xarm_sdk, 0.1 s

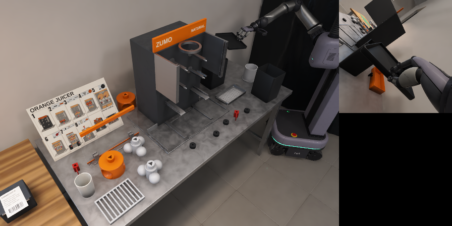R 640 -16 969, 49 25 -83, 69 47 55, 0, tips 13 33 104, 22 43 105, 3 44 105, -11 45 102. Base. Camera 830 1703 1775, 14 -73 -68, -98 -18 0
arm.set_servo_cartesian([639.6, -16.3, 968.6, 146.6, 3.7, 122.0])
arm.set_gripper_position(0)
arm.move_thumb(12.9, 32.9, 103.9)
arm.move_index(21.9, 43.1, 105.2)
arm.move_middle(3.2, 44.1, 105.3)
arm.move_ring(-11.0, 45.0, 102.3)
base.move(0.0, 0.0, 0.0)

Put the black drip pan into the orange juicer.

arm.set_servo_cartesian([639.5, -17.2, 968.8, 146.5, 3.7, 122.0])
arm.move_thumb(12.7, 52.0, 95.5)
arm.move_index(16.8, 36.7, 102.5)
arm.move_middle(4.0, 39.1, 102.3)
arm.move_ring(-10.3, 40.5, 100.3)
base.move(-0.1, 2.5, 0.0)
